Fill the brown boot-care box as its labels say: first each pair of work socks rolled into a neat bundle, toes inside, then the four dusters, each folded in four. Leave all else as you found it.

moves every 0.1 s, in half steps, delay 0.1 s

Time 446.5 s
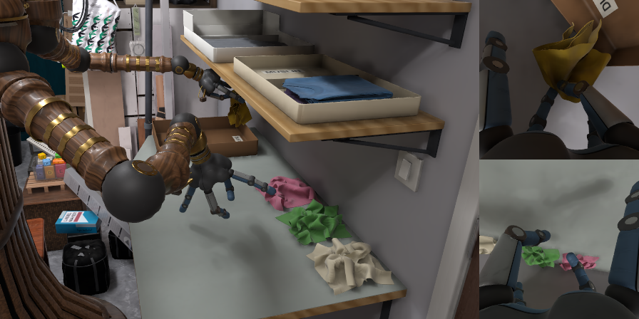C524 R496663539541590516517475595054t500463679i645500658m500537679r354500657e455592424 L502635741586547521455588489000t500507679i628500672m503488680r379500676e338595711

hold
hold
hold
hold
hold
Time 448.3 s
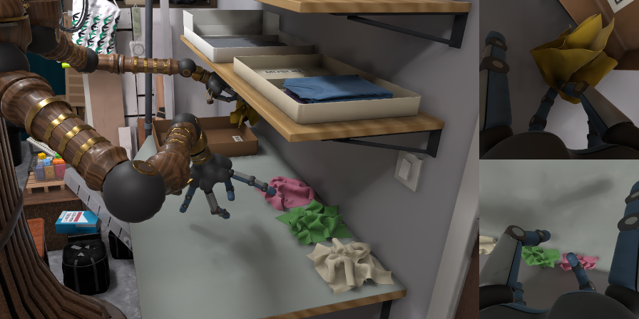C524 R496663539541590516517475595054t500463679i645500658m500537679r354500657e455592424 L510638743586546521455589489000t500507679i628500672m503488680r379500676e346596711

L500524498499498504500
L495532495499498508500
L491536495499500510500e514490504
L486536496498500512500
L479528495496500514500
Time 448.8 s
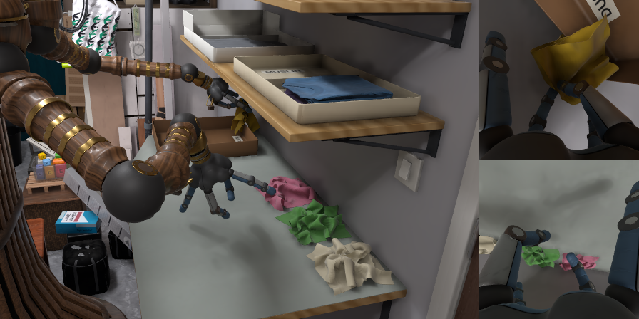C524 R496663539541590516517475595054t500463679i645500658m500537679r354500657e455592424 L510647743583552521450586488000t500507679i628500672m503488680r379500676e348597710

L471522492496500516500
L459516490498500516500
L453514487496500516500
L454514485495500518500e488470510
L454514485495500518500e490466511
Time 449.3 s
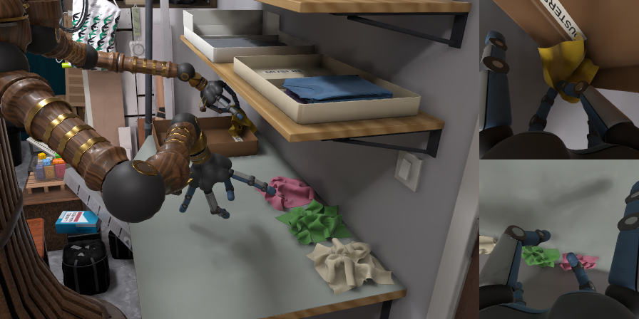C524 R496663539541590516517475595054t500463679i645500658m500537679r354500657e455592424 L499654741575564519438577484000t500508679i628500672m503489680r379500676e345592712

L455514489495500518500
L459514488495502518500
L461512488495502518500
L461512490495500518500
L461510490496500516500
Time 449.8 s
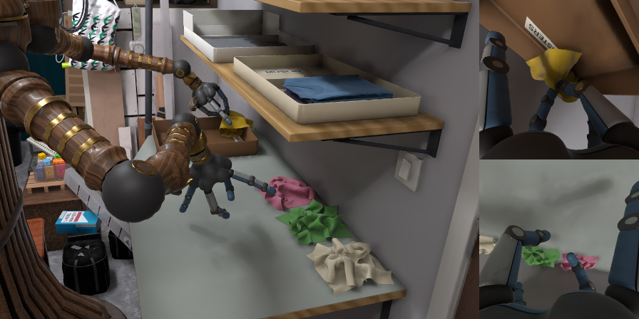C524 R496663539541590516517475595054t500463679i645500658m500537679r354500657e455592424 L487659738564576516427565482000t500508679i628500672m503489680r379500676e341585714

L463508488496500514500
L465506489496500514500e503476507
L469506491496500514500
L469506491498500514500
L469506489498500514500
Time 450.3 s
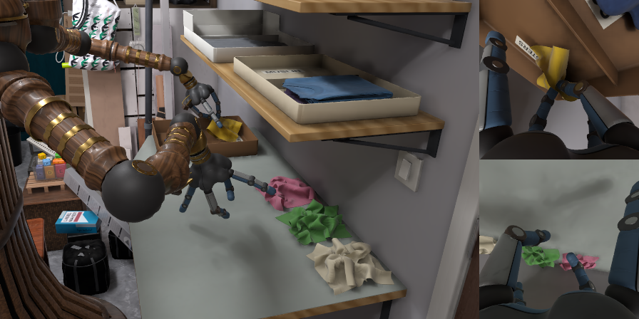C524 R496663539541590516517475595054t500463679i645500658m500537679r354500657e455592424 L478662736553584513419555479000t500508679i628500672m503489680r379500676e339579716

L471504492496500512500
L473504492497500510500
L483502493
L494498497499500504500
hold
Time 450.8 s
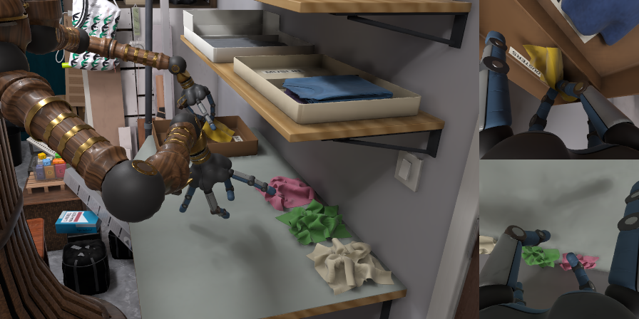C524 R496663539541590516517475595054t500463679i645500658m500537679r354500657e455592424 L471664734546588511415548478000t500508680i628500672m503489680r379500676e337577716

hold
L498498498
hold
L496496497
L496496499
L496496499
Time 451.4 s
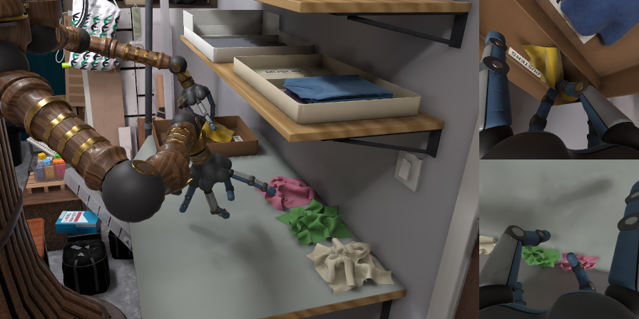C524 R496663539541590516517475595054t500463679i645500658m500537679r354500657e455592424 L471664734545588511414547478000t500508680i628500672m503489680r379500676e338576716

hold
hold
L503494494498496500500
L507490491496490497500e514498502
L509488491496486497500
L510488489494484499500
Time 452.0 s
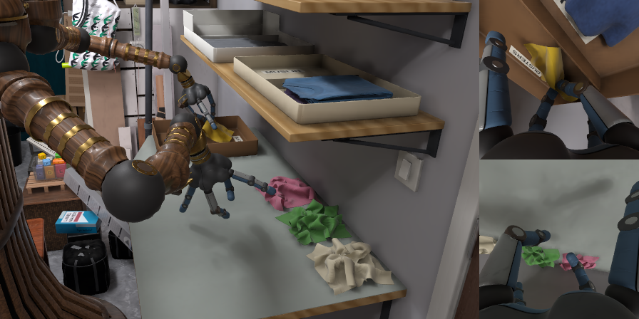C524 R496663539541590516517475595054t500463679i645500658m500537679r354500657e455592424 L472663734546588512416547474000t500508680i628500672m503489680r379500676e338576716

L508490487494482499500
L506494487494482499500
L504496484494482497500
L502498484494480497500
L500498484492480499500
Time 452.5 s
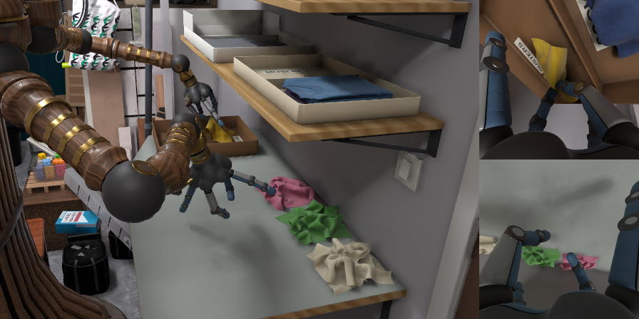C524 R496663539541590516517475595054t500463679i645500658m500537679r354500657e455592424 L474662731545588514422546458000t500508680i628500672m503489680r379500676e340578716

L498498486492482499500
L496502485494484499500e506506499
L496504485496484499500
L494504485496486499500
L494504485494488499500t500472480m496540469r501501500
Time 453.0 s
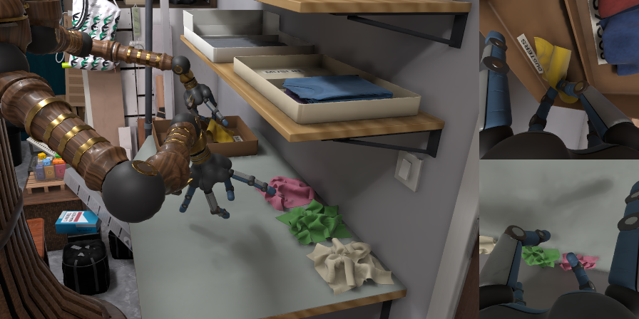C524 R496663539541590516517475595054t500463679i645500658m500537679r354500657e455592424 L474663728543589517431544442000t500508680i628500672m504489680r379499675e341581715

L495502491496492499500t500470478m496543466
hold
Lr504503502
Lr505502502
hold
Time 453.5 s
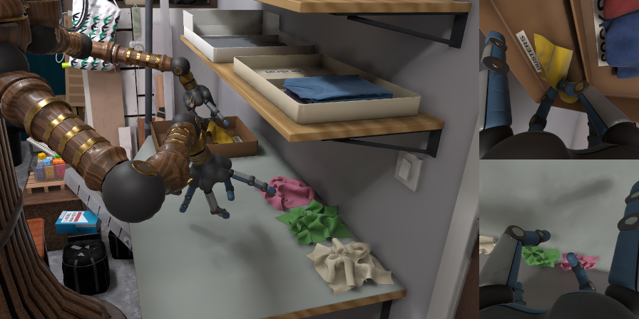C524 R496663539541590516517475595054t500463679i645500658m500537679r354500657e455592424 L473664726542589517435543438000t500508680i628500672m504489680r378498674e340582715

hold
Lr505502502
hold
hold
hold
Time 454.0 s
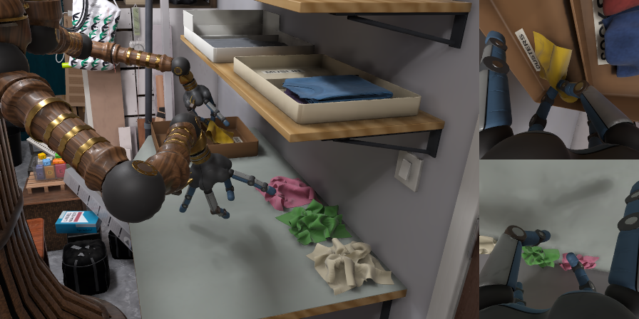C524 R496663539541590516517475595054t500463679i645500658m500537679r354500657e455592424 L473664726542589517435543437000t500508680i628500672m504489680r382499676e340583715

hold
hold
hold
hold
L502492500m496542466r501500501
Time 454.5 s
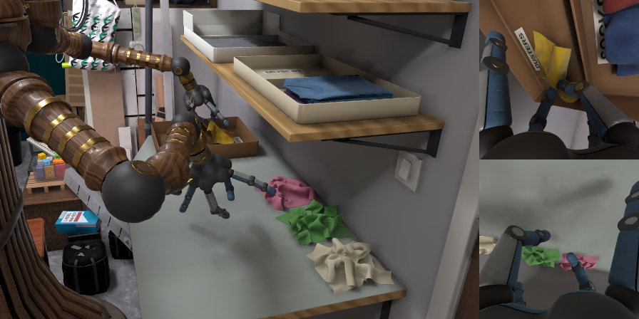C524 R496663539541590516517475595054t500463679i645500658m500537679r354500657e455592424 L473664726542589517435543437000t500508680i628500672m504489680r383500676e340583715

L506486503500502500500t500481485i504500497m496530476r496500498
L508482503502504500500t500506495i509500494m496501492r481500489
L506482503502504500500t500522500i516500487m496477500r479500488
L502486502502504500500t500524501i514500488m496472501r482500488
L500492502502504500500t500526502i510500492m498471504r486500490
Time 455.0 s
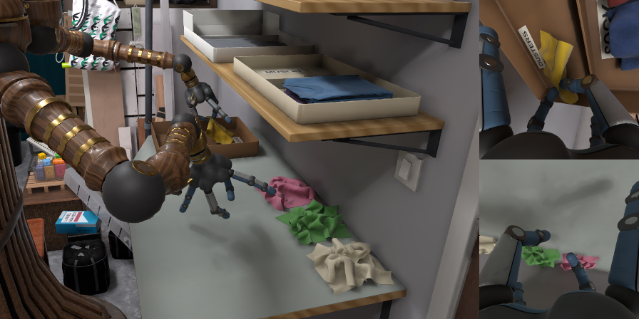C524 R496663539541590516517475595054t500463679i645500658m500537679r354500657e455592424 L475660727542589517433543439019t500520677i638500664m501482676r366500667e342581716

L500494502t500512500i506500495m500487501r490500492
L500494500502502500500t500505500i502500498m500496501
L500492500502504500500
L498490500502504500500t500499500i502500498
L489484494505506497500t500499500i503500497m500501500
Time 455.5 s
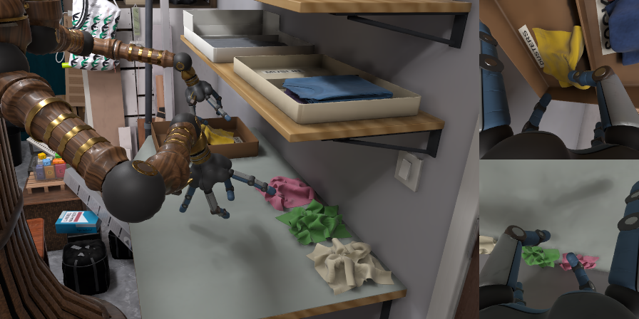C524 R496663539541590516517475595054t500463679i645500658m500537679r354500657e455592424 L475659728542589517431544442056t500538679i642500661m500462679r355500658e342579716

L480478487507508493500i503500497e470492499
L474474484507510491500i503500497
L474474484507512491500i503500497
L474476484507510493500i503500497
L476476482509510493500
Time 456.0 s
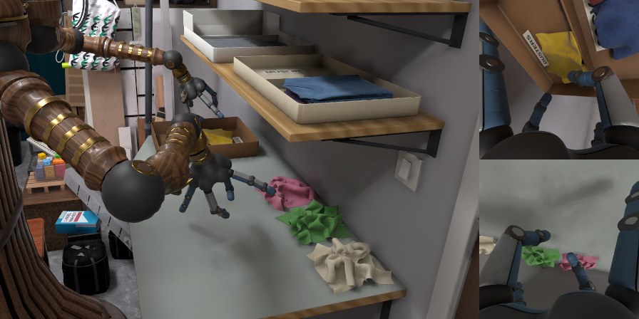C524 R496663539541590516517475595054t500463679i645500658m500537679r354500657e455592424 L470653725550585518429552452054t500537679i640500662m500463679r354500658e333578715

L477482478509512495500i503500497
L476486472507512497500i503500497
L474486470506512499500i503500497e474486498
L472486470508514499500e476482498
L472488470508514499500i505500496
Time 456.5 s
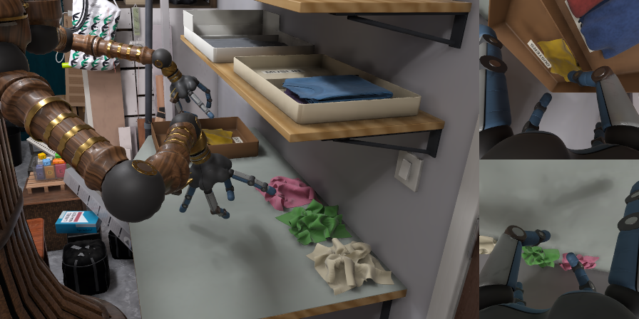C524 R496663539541590516517475595054t500463679i645500658m500537679r354500657e455592424 L463649719555582519426558464054t500537679i637500665m500463679r354500658e323576714

L476488472506512499500i506500495
L486492484
L495496493i505500496
Li505500496
Li505500496
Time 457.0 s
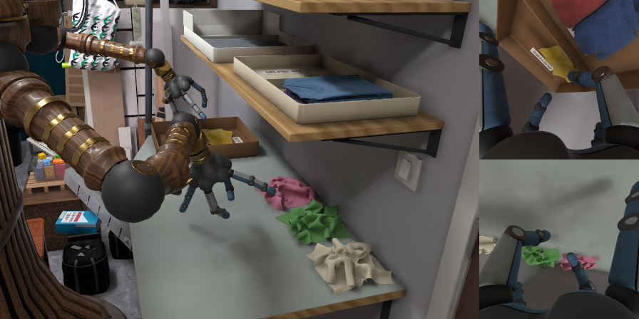C524 R496663539541590516517475595054t500463679i645500658m500537679r354500657e455592424 L459647714556581518425559471054t500537679i641500662m500463679r354500658e317574713

L499498494500502500500i504500497
L497496477502504502500
L498494457503504505500
L498494443503506507500e527490508
L500496435503508509500e529488510
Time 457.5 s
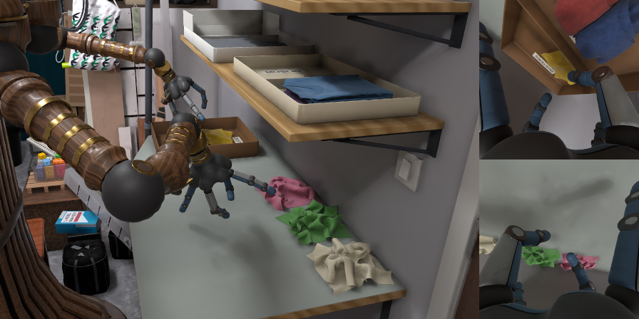C524 R496663539541590516517475595054t500463679i645500658m500537679r354500657e455592424 L459647708555582518422558474054t500537679i645500658m500463679r354500658e318574714

L498496431503508509500e535490509
L499494429503510509500
L498494431503510507500
L500494435503508507500
L499496441503506507500
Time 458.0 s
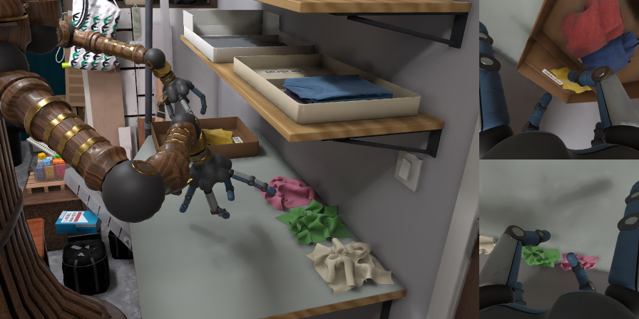C524 R496663539541590516517475595054t500463679i645500658m500537679r354500657e455592424 L459646690550585516417553483054t500537679i645500659m500463679r354500658e326571716

L500496449503506507500e539492508
L499496469e525490506
L498496490500502502500
hold
L498498500
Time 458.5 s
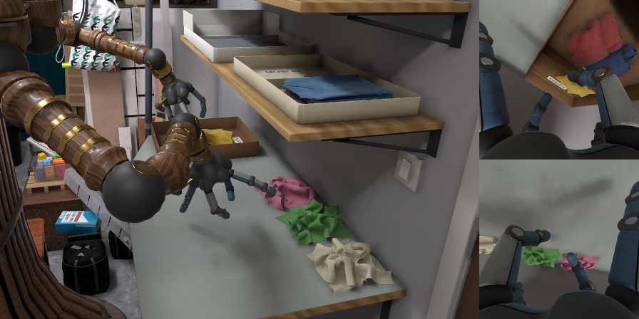C524 R496663539541590516517475595054t500463679i645500658m500537679r354500657e455592424 L459646681547587515414549487054t500537679i645500659m500463679r354500658e333570717

hold
hold
Le500516498
Le495542493
Le494562487
Le494564485
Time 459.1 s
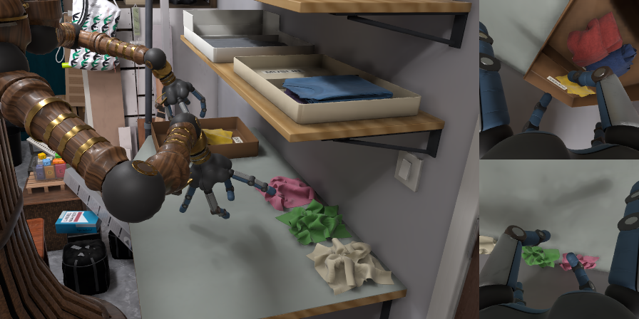C524 R496663539541590516517475595054t500463679i645500658m500537679r354500657e455592424 L459646681547587515414549487054t500537679i645500659m500463679r354500658e332574716

Le496562483
Le497564481
Le499562480
Le501562478
Le504562476
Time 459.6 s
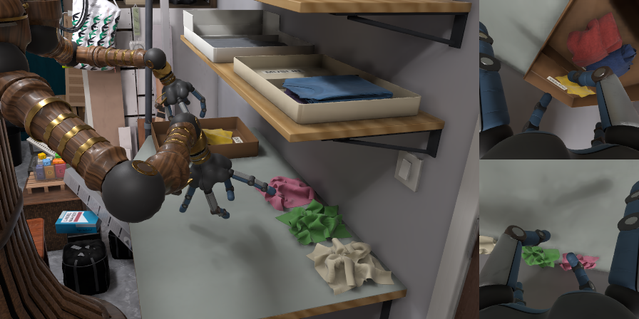C524 R496663539541590516517475595054t500463679i645500658m500537679r354500657e455592424 L459646681547587515414549487054t500537679i645500659m500463679r354500658e329591711

Le504560474
Le506558473
Le506558471
Le509558469
Le510552471
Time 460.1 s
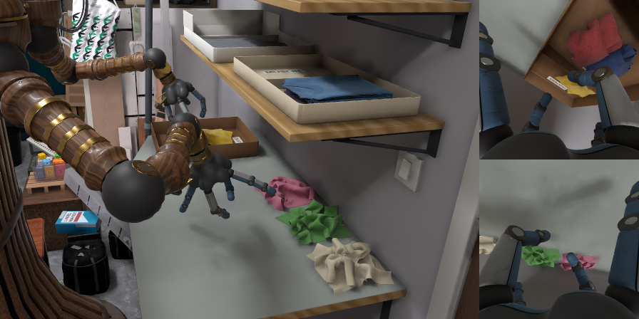C524 R496663539541590516517475595054t500463679i645500658m500537679r354500657e455592424 L459646681547587515414549487054t500537679i645500659m500463679r354500658e329608704

hold
hold
hold
L507508507502502500500
L517518519502504502500
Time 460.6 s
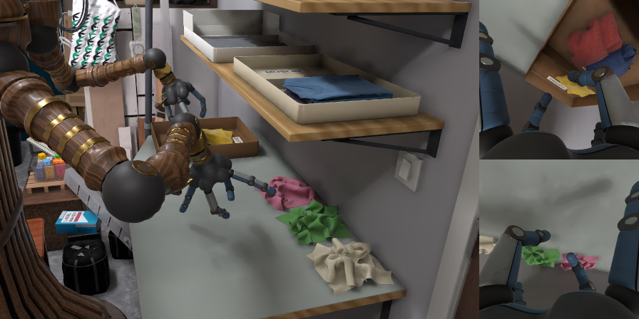C524 R496663539541590516517475595054t500463679i645500658m500537679r354500657e455592424 L459646681547587515414549487054t500537679i645500659m500463679r354500658e330615700

L521522523502504502500
L522522526504504503500
L524524528504504503500
L528524528504506503500
L530524531504506503500
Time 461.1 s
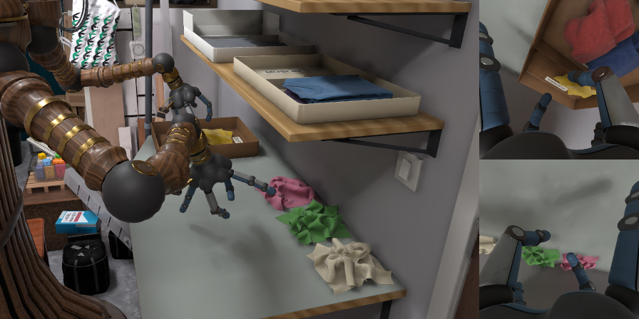C524 R496663539541590516517475595054t500463679i645500658m500537679r354500657e455592424 L465653688546588515412547491054t500537679i645500659m500463679r354500658e334614701

L531524533504506503500
L535524534503506509500
L537522534500506514500
L541520535497506518500
L543520535497508522500e584456521
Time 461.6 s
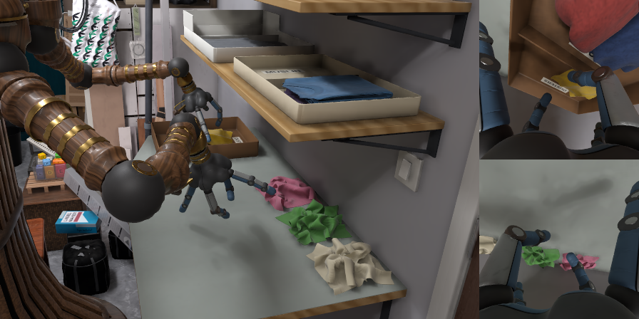C524 R496663539541590516517475595054t500463679i645500658m500537679r354500657e455592424 L475660698540591514408540498054t500537679i645500659m500463679r354500658e345610704

L540516530497508522500
L534512527497506520500
L527512520495504519500
L524512516495504521500
L523510511495502521500
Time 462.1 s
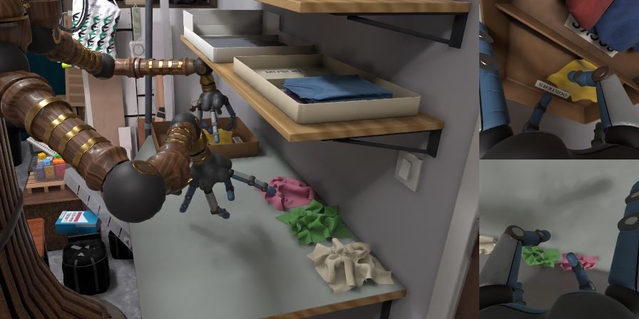C524 R496663539541590516517475595054t500463679i645500658m500537679r354500657e455592424 L485666706520598507402520502054t500537679i645500659m500463679r354500658e366600707

L517508509493502519500
L508504503496502512500
L502496500499500504500
hold
hold
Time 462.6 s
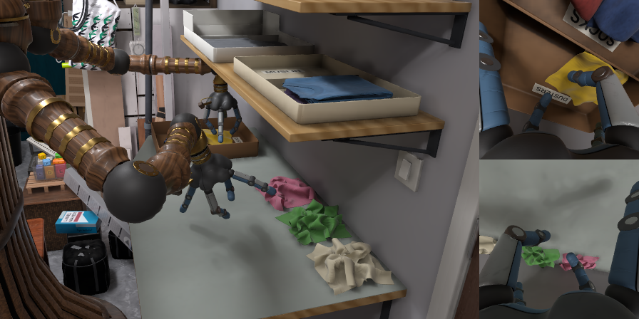C524 R496663539541590516517475595054t500463679i645500658m500537679r354500657e455592424 L489668709506600502400506504054t500537679i645500659m500463679r354500658e379595705

Li505500495
Li499500501
Li485500512
L498498498i486500512
Li485500511
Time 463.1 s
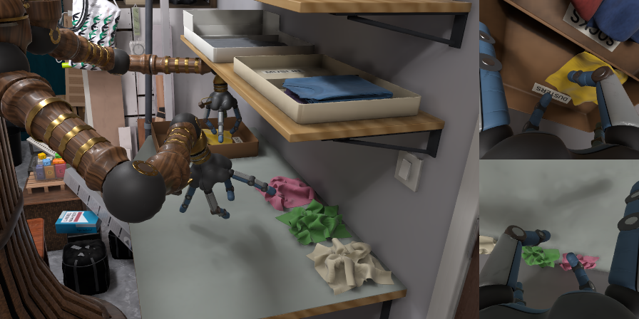C524 R496663539541590516517475595054t500463679i645500658m500537679r354500657e455592424 L489668709507600502400506504054t500537679i639500664m500463679r354500658e379595705

Li487500509
Li492500505
hold
Li497500501
Li495500502
Li493500503
Li491500504
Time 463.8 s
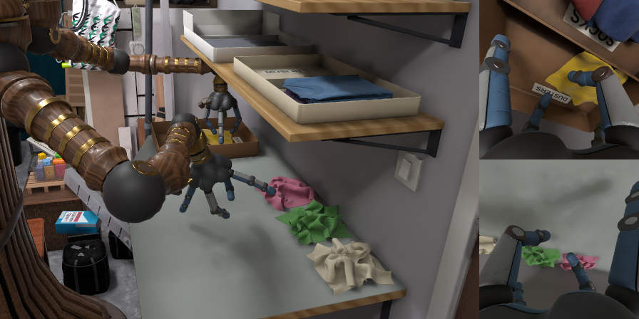C524 R496663539541590516517475595054t500463679i645500658m500537679r354500657e455592424 L489668709507600502400506504054t500537679i620500676m500463679r354500658e379596705

L498498498i491500503
L498506500500500502500i492500503
L496514501499500504500i494500502
L495520503497500506500i493500502
L495520503497500506500
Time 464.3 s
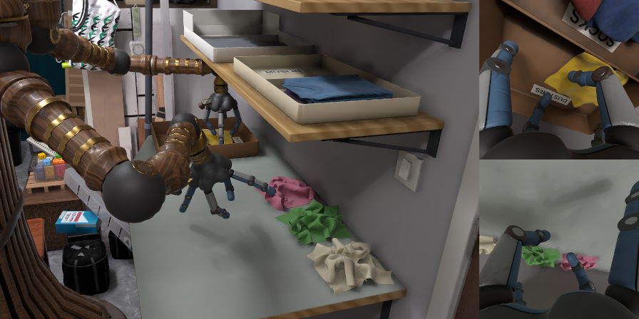C524 R496663539541590516517475595054t500463679i645500658m500537679r354500657e455592424 L489670709505600502400505504054t500537679i609500680m500463679r354500658e380596705

L498522502499500506500i495500501e524500491
L498524500499500504500i495500501e519500493
L496524499500500502500i495500500
L496522499i495500500
L496520497i495500500
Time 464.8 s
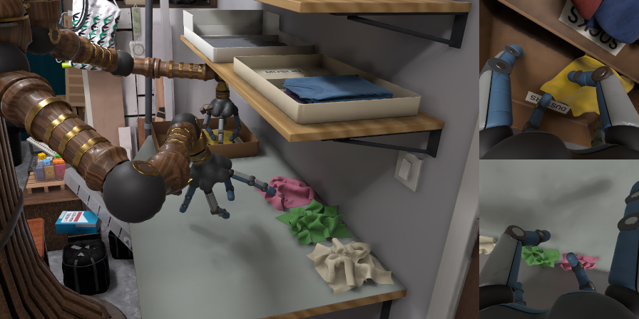C524 R496663539541590516517475595054t500463679i645500658m500537679r354500657e455592424 L488677710500600500400500504054t500537679i600500682m500463679r354500658e383597703

L498516498i494500500
L498508498i494500500
Li492500501
Li490499501
Li488499501
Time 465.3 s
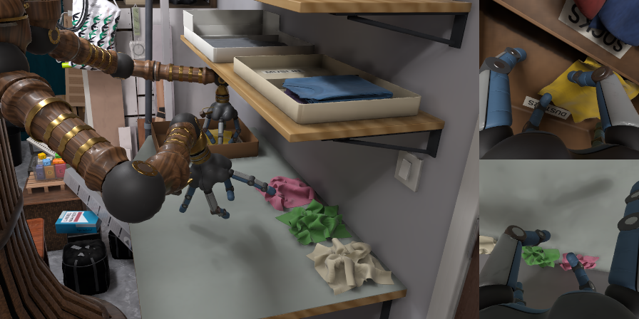C524 R496663539541590516517475595054t500463679i645500658m500537679r354500657e455592424 L488680710500600500400500504054t500536679i594500682m500463679r354500658e384599702

Li487499501
hold
L498502502500500500500
L498504502494500499500
L500504500492500499500i495500501
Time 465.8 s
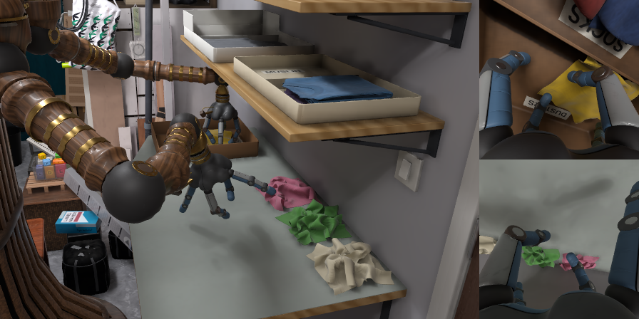C524 R496663539541590516517475595054t500463679i645500658m500537679r354500657e455592424 L488681710500600497400500504054t500536678i583499682m500463679r354500658e384599702

L498504500494500499500i497500501
L498504498498500500500
hold
hold
hold
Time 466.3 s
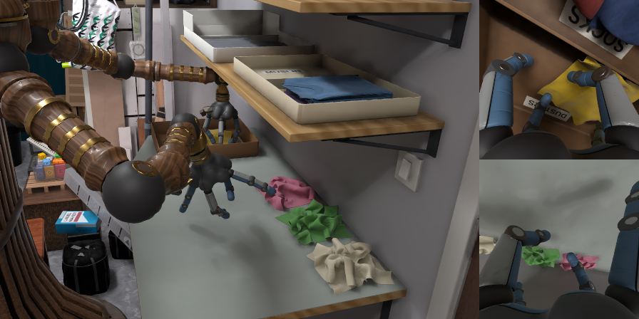C524 R496663539541590516517475595054t500463679i645500658m500537679r354500657e455592424 L488681710500600494400500504053t500536678i579499683m500464679r354500658e384599702

Lt500491502m500507501
Lt500487500m500508500
Lt500487499m500510498
Lt500485497m500512496
Lt500485496m500512496
Lt500485496m500511497
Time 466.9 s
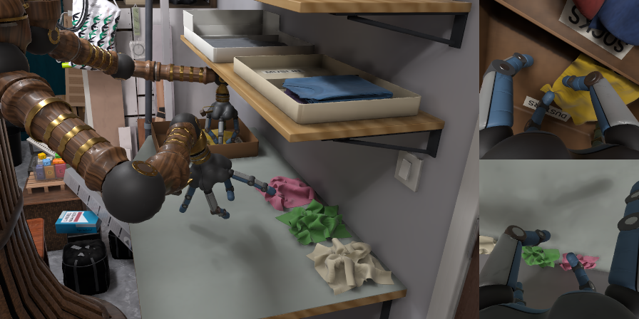C524 R496663539541590516517475595054t500463679i645500658m500537679r354500657e455592424 L488681710500600494400500504027t500520677i579499683m500474677r354500658e384599702

Lt500483493i499500500m500511496
Lt500483491m500511495
Lt500484491m500511495
hold
Li498500500
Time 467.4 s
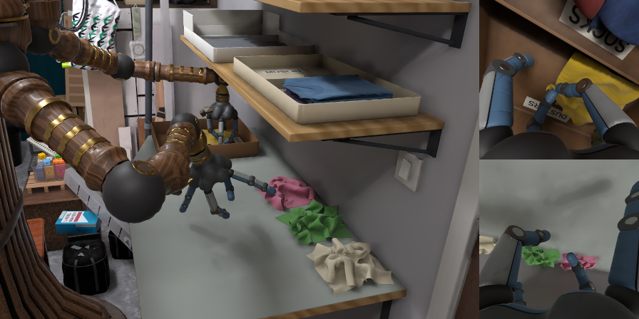C524 R496663539541590516517475595054t500463679i645500658m500537679r354500657e455592424 L488681710500600493400500504000t500503673i579499683m500483675r354500658e384600702

Li495500500m500512494
L498496500i493500500
L498484500504500499500i492499500
L498472498507500497500i493499500
L496464497507500495500
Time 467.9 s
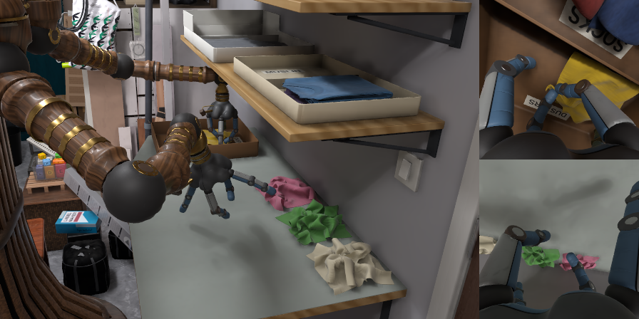C524 R496663539541590516517475595054t500463679i645500658m500537679r354500657e455592424 L488679710501600495400501504000t500501673i572499683m500483676r354500658e383599702

L496462497507500493500e486484512
L499464496507500493500
L497464495507500493500
L497466495508500487500
L495468495509500479500
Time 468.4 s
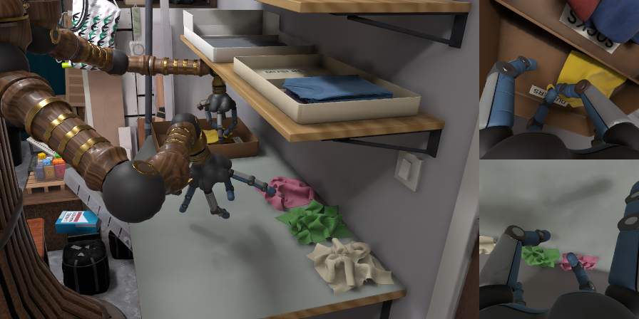C524 R496663539541590516517475595054t500463679i645500658m500537679r354500657e455592424 L488670709508600502400508504000t500501673i569499683m500483676r354500658e378596706

L491470493512500475500
L491470491512500474500
L491472491510500471500
L491474493510500473500e441522499
L491474491512500475500e450520497
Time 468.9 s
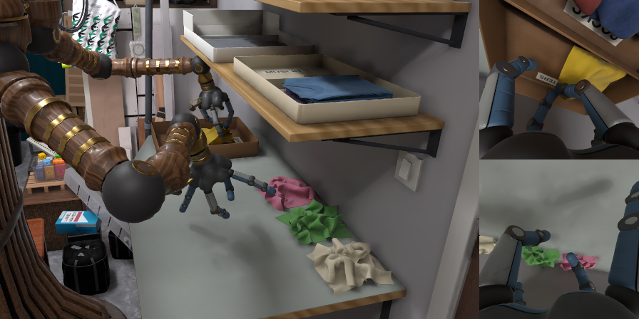C524 R496663539541590516517475595054t500463679i645500658m500537679r354500657e455592424 L487662708532594513405532506000t500501673i569499683m500482676r354500658e361601707

L491474491512498475500e453522493
L491476491509500477500
L489478492509500479500
L489478492511500481500
L489480490509500483500
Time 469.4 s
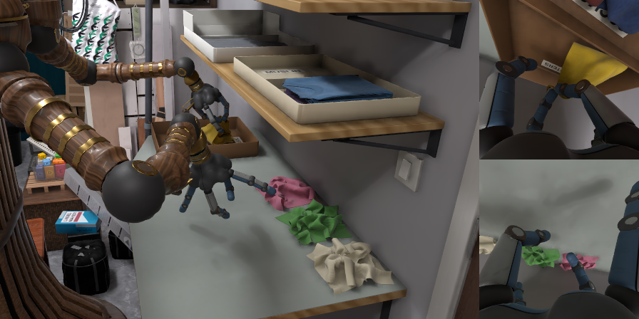C524 R496663539541590516517475595054t500463679i645500658m500537679r354500657e455592424 L485656707550584521413549509000t500501673i569499683m500482676r354500658e347607705

L493486493506500489500
hold
hold
hold
hold
